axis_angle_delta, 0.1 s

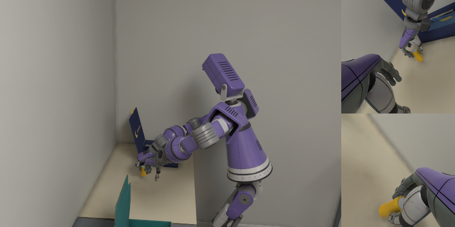R 508 181 75, 11 -16 -98, 81 58 0, 25, tips 15 27 124, 24 67 125, 7 67 126, -10 42 56. L 350 352 166, 14 -6 -99, -90 41 -15, 54, tips 15 -12 124, 23 -81 125, 6 -81 125, -10 -41 66. Base. Camera -333 1593 1008, 41 -85 -32, -90 -44 4

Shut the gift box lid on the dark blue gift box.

right position: 0.0 -1.4 0.8; rotation: -0.32 0.95 -0.04 0.1; gripper: 1.1; thumb: 0.0 0.9 -0.2; index: -0.1 -0.3 -0.1; middle: 0.0 -0.5 -0.2; ring: 0.0 0.0 0.0
left gripper: 5.4; thumb: 0.0 -0.1 0.0; index: 0.0 0.1 0.0; middle: 0.0 0.0 0.0; ring: 0.0 0.0 -0.1
base: 0.0 0.0 0.0
